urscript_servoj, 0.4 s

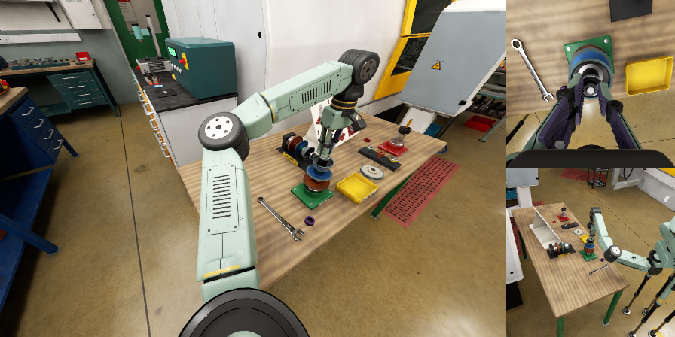R joints -8 108 75 80 75 107 88, 678 -313 226, 1 0 -100, 26 -97 0, 20. Torso joints 618. Base. Head -7 41. Camera 240 -10 555, 75 -9 -66, -12 -99 0
servoj([-0.1360, 1.8801, 1.3039, 1.4009, 1.3076, 1.8701, 1.5356])
rq_move(213)
set_torso([0.618])
set_base([0.000, 0.000, 0.0000])
set_head([-0.1177, 0.7198])

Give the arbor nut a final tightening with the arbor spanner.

servoj([-0.1324, 1.8902, 1.3017, 1.3895, 1.2985, 1.8773, 1.5131])
rq_move(178)
set_base([0.000, 0.000, 0.0001])
